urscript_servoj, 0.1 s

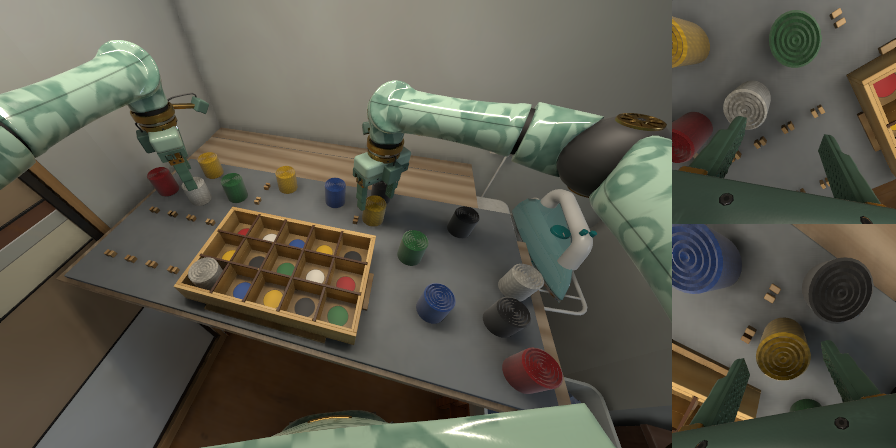R joints 92 25 -93 77 121 -103 59, 547 -138 85, -1 0 -100, 42 -91 0, 72. L joints 95 30 -88 53 124 -111 -6, 617 291 130, 0 1 -100, -90 -43 0, 72. Torso joints 368. Base. Camera 133 -7 491, 64 -6 -76, -9 -100 0
servoj([1.6086, 0.4379, -1.6207, 1.3471, 2.1034, -1.7981, 1.0351]) # right
rq_move(88) # right
servoj([1.6564, 0.5233, -1.5422, 0.9208, 2.1676, -1.9392, -0.1022]) # left
rq_move(87) # left
set_torso([0.368])
set_base([0.000, 0.000, 0.0000])

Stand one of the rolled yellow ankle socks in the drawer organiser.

servoj([1.5894, 0.4372, -1.6214, 1.3447, 2.0796, -1.7791, 1.0258]) # right
set_base([0.000, 0.000, -0.0001])
